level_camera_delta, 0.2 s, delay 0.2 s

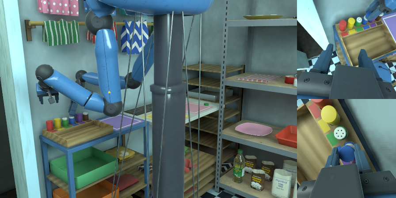R -468 481 1625, -31 94 -16, -46 0 89, 36. L -494 338 1351, -21 71 68, 95 0 30, 60. Base. Camera 1323, 0 24 97, 100 1 0

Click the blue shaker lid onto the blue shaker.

R495503503500500500490 L500500500 B500500500
